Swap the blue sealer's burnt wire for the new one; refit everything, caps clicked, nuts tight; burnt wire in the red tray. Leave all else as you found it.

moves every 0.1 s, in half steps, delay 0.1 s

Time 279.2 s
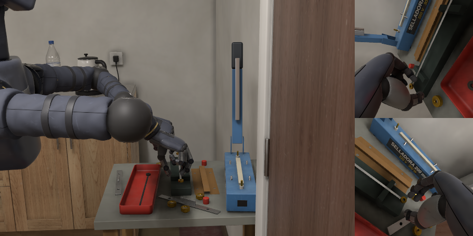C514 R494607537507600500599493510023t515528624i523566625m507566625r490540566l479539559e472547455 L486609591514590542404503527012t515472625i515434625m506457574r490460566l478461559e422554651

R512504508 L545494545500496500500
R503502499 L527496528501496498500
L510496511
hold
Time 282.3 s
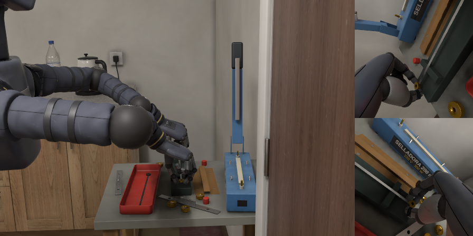C514 R498614540507600501599493510010t515534625i524558626m507560626r490540566l479539559e472551457 L497614602513590542403503523003t515466625i515440625m506456574r490460566l478461559e420555652

Rm500498499r500500497 Lt500496499m500500497r500500497l500499498
hold
Ri499498500r500501498l500501498
Lm500500498r500499499l500500499
hold
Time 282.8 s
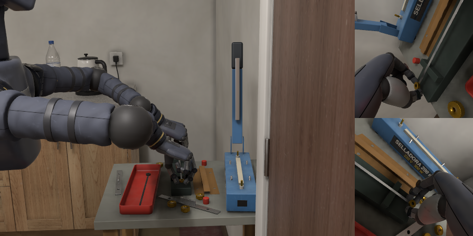C514 R498614540507600501599493510009t515535624i524559626m506560626r491541561l478540555e472551457 L497614602513590542403503523003t515466624i516440625m507456569r490460562l478460556e420555652

hold
R500488500 L498488499
R500478500 L500478500
R501472498 L500472500
R503470495 L504468495500502500500
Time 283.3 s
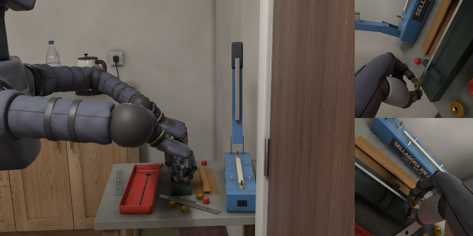C514 R498612540507600501599493510009t515535624i523559626m506560626r491541561l478540555e472550457 L497612602513590542403503523003t515466624i516440625m507456568r490459561l478460555e420554652

R518466480500502500500 L524468480e524480487
R533468462500506500500 L544468463500504500500
R545476450500508500500 L559474448500508500500
R551484442500508500500 L566484443500508500500
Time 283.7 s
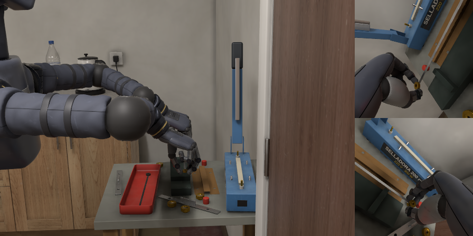C514 R501606537507600501599493509009t515535624i523559626m506560626r491541561l478540555e471545453 L501606600514590542403503525003t515466624i516440625m507456568r490459561l478460555e425550649

R554486441500506500500 L569486442500508500500
R553488443500506500500 L568486443500508500500
R550486444500508500500 L566486443500508500500
R552486445500508500500 L568486443499508497500e551492438
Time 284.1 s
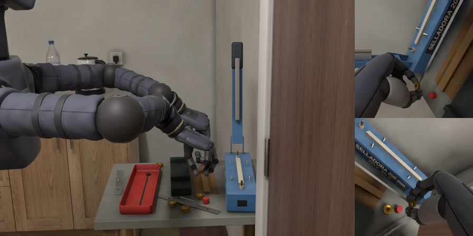C514 R514602523507600501600493503009t515535624i523559626m506560626r491541561l478540555e469543443 L517602586516590541405502531003t515466624i516440625m507456568r490459561l478460555e438550638

R559490453500506500500 L574488450499506497500e543488441
R567492465500506500500 L577490463
R575494486 L577496485500502500500
R572502507 L574504506
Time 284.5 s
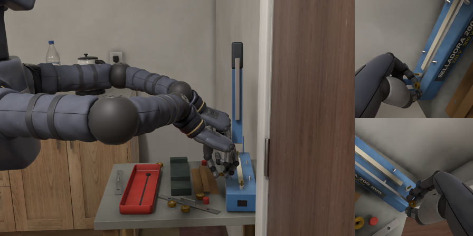C514 R527599513507600500600493498009t515535624i523559626m506560626r491541561l478540555e467542439 L534599575518590540406503535003t515466624i516440625m507456568r490459561l478460555e448548623

R552514517 L552516517
R527524517 L527526519
R508518510 L508518510
L501504503
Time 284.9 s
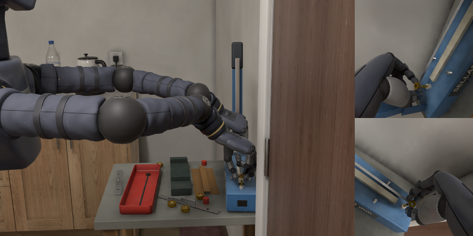C514 R539602515506600500600494497009t515535624i523559626m506560626r491541561l478540555e469544446 L546602577517590540407502535003t515466624i516440625m507456568r490459561l478460555e452551616

R498500499
hold
L499502502
R498500499 L497504501
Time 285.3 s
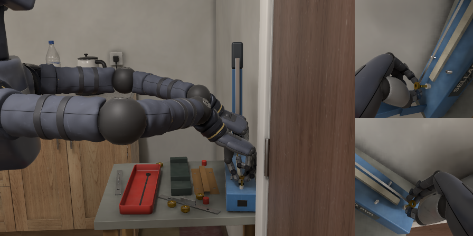C514 R539603515507600500600493497009t515535624i523559626m506560626r491541561l478540555e470545447 L546603577518590540407503536003t515466624i516440625m507456568r490459561l478460555e452551616

R496500498
R498502499 L498502499
R500504500 L498504499
R500506500 L500506500
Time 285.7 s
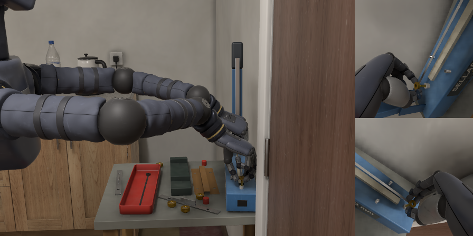C514 R538603515507600500600493497009t515535624i523559626m506560626r491541561l478540555e470545446 L545603577518590540407503536003t515466624i516440625m507456568r490459561l478460555e452551616

R500506500 L500506500
R500504500 L500504500t502496499i500503499
R498504499 L500504500
hold
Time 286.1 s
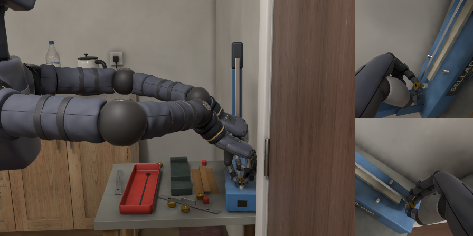C514 R539604515507600500600493497009t515535624i523559626m506560626r491541561l478540555e470546446 L546605577518590540407503536003t515466624i516440625m507456568r490459561l478460555e452552616

R500500500t501503499i500497498m500497498
hold
hold
L498498499
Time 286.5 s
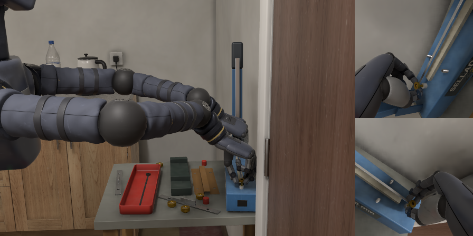C514 R539605515507600500600493497009t515534624i524558625m506560625r491541561l478540555e470546446 L546605577518590540407503536003t516466624i516439625m507456568r490459561l478460555e452552616

hold
R497502501 L500502500
R497506501 L500506500
R499510502 L500508500
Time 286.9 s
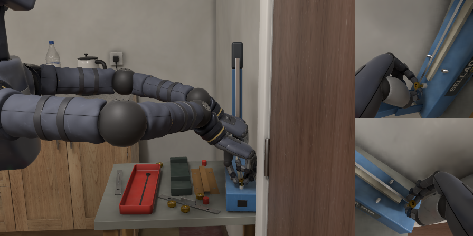C514 R538605515507600500600493497009t515535624i524558625m506560625r491541561l478540555e470546446 L546606577518590540407503536003t516466624i516439625m507456568r490459561l478460555e452552616

R500510500 L500510500
R498510499 L498510499t500496499
R498508499 L498508499
R500506500
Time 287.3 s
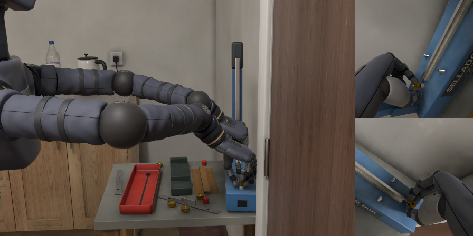C514 R538607515507600500600493497009t515535624i524558625m506560625r491541561l478540555e470547447 L546608577518590540407503536003t515466624i516439625m507456568r490459561l478460555e452554616

R500504500 L500504500
hold
hold
Rt500503499i499499500m500498500 Lt500497499
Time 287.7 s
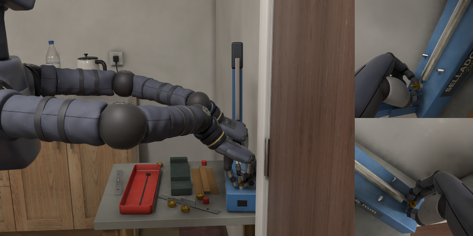C514 R539608515507600500600493497009t515535624i524558625m506560625r491541561l478540555e470547447 L546608577518590540407503536003t515466624i516439625m507456568r490459561l478460555e452554616

Rt500501500i500499500m500499500 Lt500499500i500501500
Rt500499500i500501500m500501500 Lt500501500i500499500
Rt500498500i500502500m500502500 Lt500502500i500498500
Rt500496500i500504500m500504500 Lt500504500i500497500
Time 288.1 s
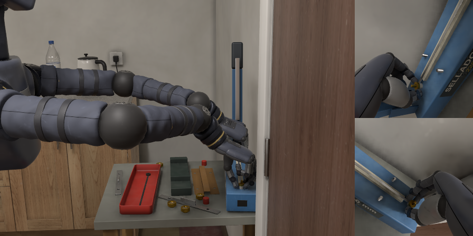C514 R539608515507600500600493497011t515534624i524559625m506561625r491541561l478540555e470547447 L546608577518590540407503536004t515466624i515438625m507456568r490459561l478460555e452554616

R500502500t500495500i500505500m500505500 Li500497500
Rt500491500i500507500m500506500r500500502l500500502 Lt501504500
Rt500490500i500506500m500505500l501499503 Li499500500
Rt500491500
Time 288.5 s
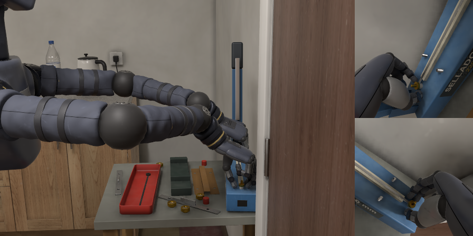C514 R539608515507600500600493497022t515529624i524565625m506566625r491541562l478540556e470548447 L546608577518590540407503536009t514470624i516435625m507456568r490459561l478460555e452554616

Rt500493500i500502500r499500502l501499503 Lt501502500i500501500
Rt500495500l500500502 L498496499
Rr500500502 L496480498
R497498501t500497501 L491460496i500499500m500500502r500500501l500500501
